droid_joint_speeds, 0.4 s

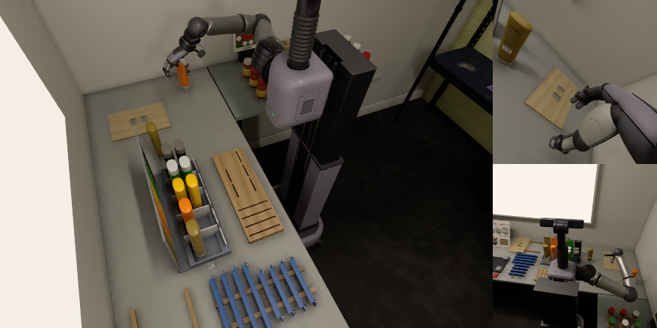R joints 112 116 82 133 -105 -72 28, 358 -364 206, 1 1 -100, 99 -15 0, 58, tips 13 4 105, 20 75 105, 5 75 105, -8 34 55. Torso joints 810. Base. Camera 495 666 955, -24 -55 -80, -93 37 1

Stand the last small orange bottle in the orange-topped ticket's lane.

[-0.07, 0.08, 0.02, -0.53, -0.45, -0.14, 0.53, 0.27, 0.000, 0.000, 0.000, 0.000, 0.000, 0.000, 0.000, 0.000, 0.000, 0.000, 0.000, 0.000, 0.000, 0.000, 0.000, 0.000]
